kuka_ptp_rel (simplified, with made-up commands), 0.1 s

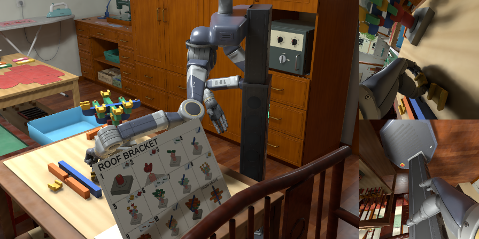R joints -3 -34 9 111 39 -114 77, 85 -81 763, -42 90 -13, -31 -27 -91, 96, tips 15 -12 123, 21 106 124, 4 106 125, -13 107 122, -28 104 102. L joints 91 63 -68 46 98 -83 -119, 376 620 828, 31 16 -94, -52 85 -2, 33, tips 15 -22 124, 24 -70 126, 6 -70 125, -10 -40 66, -21 -39 59. Torso joints 561. Base. Camera -324 1762 1606, 28 -87 -40, -95 -30 -3

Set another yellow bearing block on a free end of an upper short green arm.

L: GRIP(16.4)
L: SET_thumb({thumb_x -0.1, thumb_y -2.2, thumb_z -0.7})
L: SET_index({index_x -0.1, index_y 1.2, index_z -0.5})
L: SET_middle({middle_x 0.0, middle_y 1.5, middle_z -0.3})
